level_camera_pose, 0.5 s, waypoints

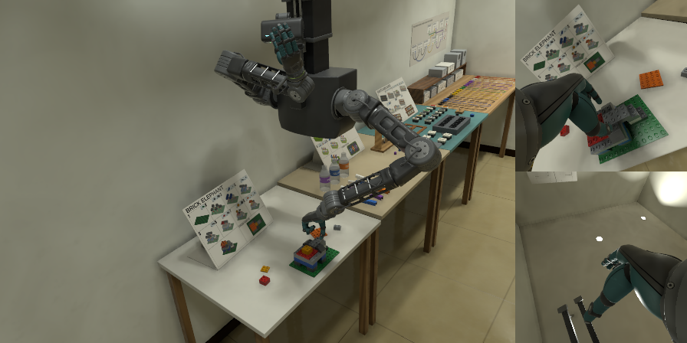R 36 161 1270, -37 -91 20, 10 -25 -96, 96, tips 15 -12 123, 21 106 124, 4 106 125, -13 107 122. L 133 974 1334, 0 100 1, 76 0 -65, 31, tips 15 -15 124, 15 -79 125, 6 -44 75, -10 -40 66. Base. Camera 1862, -5 44 90, 99 11 0
R509540568463409520510475404096t500500500i500500500m500500500r500500500 L533743583500600501576500435031t500500500i500500500m500500500r500500500 B500500500

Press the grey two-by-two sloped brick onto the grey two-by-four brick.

L559754623500600501591500459034t500502500i500498500m500500499
